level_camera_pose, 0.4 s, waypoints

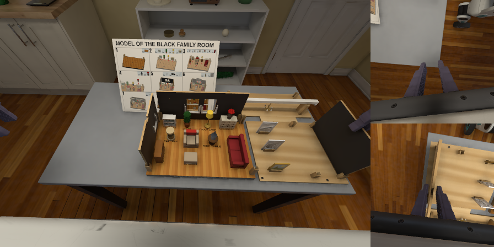R 545 399 277, 0 100 0, -100 0 3, 20. L -401 278 200, 0 100 0, 20 0 -98, 30. Base. Head 2 54. Camera 564, 0 81 59, 100 0 0
R636600319500600500400500503020 L400569300500600500520500402030 B500500500 E500500

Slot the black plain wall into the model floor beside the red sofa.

R636607319500600500400500503020
